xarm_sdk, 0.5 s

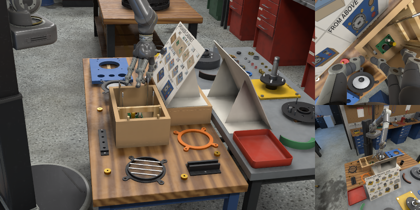R 464 -329 964, -6 -13 -99, -95 -30 10, 14, tips 0 -20 176, 30 99 174, 0 18 178, -30 105 172. Base. Camera -520 -1633 1694, 56 68 -47, 79 -61 5
arm.set_servo_cartesian([464.1, -328.7, 964.3, 174.2, -5.9, -71.8])
arm.set_gripper_position(80)
arm.move_thumb(0.0, -19.7, 175.5)
arm.move_index(30.3, 99.4, 174.0)
arm.move_middle(0.0, 18.0, 177.8)
arm.move_ring(-30.3, 105.4, 171.8)
base.move(0.0, 0.0, 0.0)

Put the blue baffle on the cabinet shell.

arm.set_servo_cartesian([464.3, -328.6, 973.8, 174.1, -5.8, -71.7])
arm.set_gripper_position(100)
arm.move_thumb(0.0, -20.7, 175.5)
arm.move_index(30.3, 123.5, 157.9)
arm.move_middle(0.0, 20.2, 177.7)
arm.move_ring(-30.3, 123.4, 157.5)
